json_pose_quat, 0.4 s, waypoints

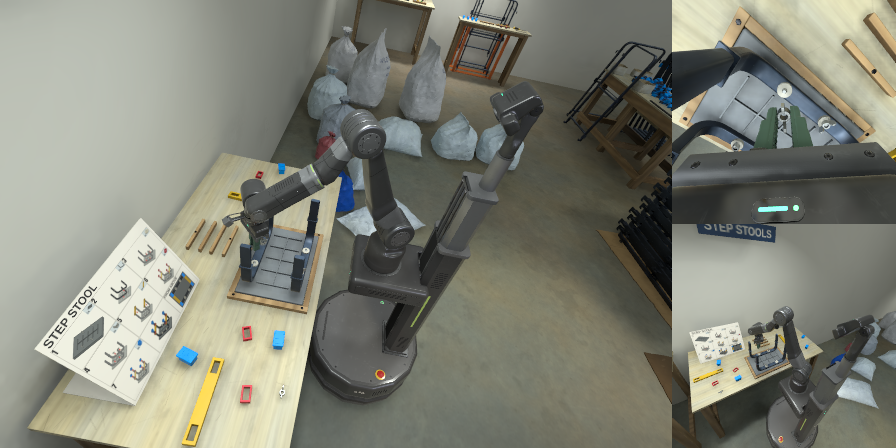R 528 138 148, 0 0 -100, 70 -72 0, 15. Base. Camera 296 918 1047, -2 -73 -68, -98 -12 16
{"arm": {"position": [0.528, 0.138, 0.148], "rotation": [0.000, -0.927, -0.376, 0.002], "gripper": 0.015}, "base": [0.000, 0.000, 0.000]}

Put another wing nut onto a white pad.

{"arm": {"position": [0.528, 0.138, 0.117], "rotation": [0.000, -0.925, -0.380, 0.003], "gripper": 0.000}}
